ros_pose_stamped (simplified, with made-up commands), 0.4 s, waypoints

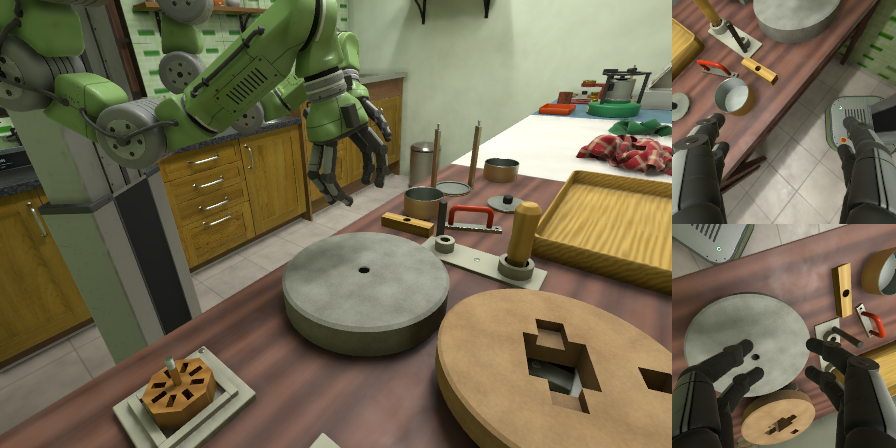R 467 -202 163, 26 1 -97, 78 59 21, 58, tips 18 -42 147, 18 33 147, -18 33 147, -18 -33 147. L 478 136 159, 14 -54 -83, -99 -1 -16, 126, tips 18 74 147, 18 -74 147, -18 -74 147, -18 74 147. Base. Camera 463 -733 366, -6 89 -45, 100 4 -5
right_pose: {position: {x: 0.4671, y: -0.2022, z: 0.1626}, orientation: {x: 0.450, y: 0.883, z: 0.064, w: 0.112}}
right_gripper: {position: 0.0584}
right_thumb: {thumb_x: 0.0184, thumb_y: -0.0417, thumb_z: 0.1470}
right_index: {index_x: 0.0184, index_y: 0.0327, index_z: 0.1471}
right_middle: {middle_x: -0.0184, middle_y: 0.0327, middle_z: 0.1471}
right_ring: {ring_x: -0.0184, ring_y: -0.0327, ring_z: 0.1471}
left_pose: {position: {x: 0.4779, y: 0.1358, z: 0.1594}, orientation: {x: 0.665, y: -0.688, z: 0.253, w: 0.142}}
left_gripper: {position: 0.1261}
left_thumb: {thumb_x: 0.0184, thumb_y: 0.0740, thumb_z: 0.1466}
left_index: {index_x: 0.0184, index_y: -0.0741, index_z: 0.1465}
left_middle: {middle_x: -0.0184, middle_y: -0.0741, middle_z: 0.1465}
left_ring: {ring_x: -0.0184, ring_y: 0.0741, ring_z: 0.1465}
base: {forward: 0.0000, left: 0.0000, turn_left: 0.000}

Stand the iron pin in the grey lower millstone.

right_pose: {position: {x: 0.5161, y: -0.1845, z: 0.1665}, orientation: {x: 0.094, y: 0.983, z: -0.014, w: 0.157}}
right_gripper: {position: 0.0343}
right_thumb: {thumb_x: 0.0184, thumb_y: -0.0245, thumb_z: 0.1471}
right_index: {index_x: 0.0184, index_y: 0.0243, index_z: 0.1471}
right_middle: {middle_x: -0.0184, middle_y: 0.0243, middle_z: 0.1471}
right_ring: {ring_x: -0.0184, ring_y: -0.0243, ring_z: 0.1471}
left_pose: {position: {x: 0.4779, y: 0.1356, z: 0.1594}, orientation: {x: 0.665, y: -0.688, z: 0.253, w: 0.142}}
